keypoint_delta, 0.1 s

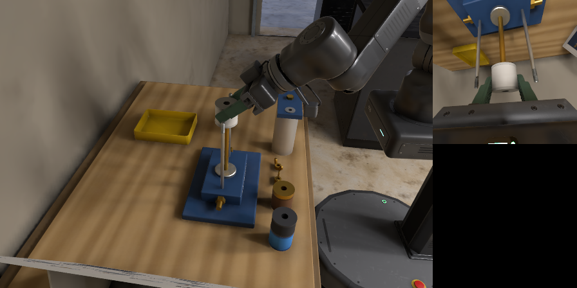R 21 374 581, -70 68 22, -30 0 -95, 46. Base. Camera 1408, 0 62 78, 100 0 0

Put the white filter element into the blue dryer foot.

R501505501496500490503500509 B500500500
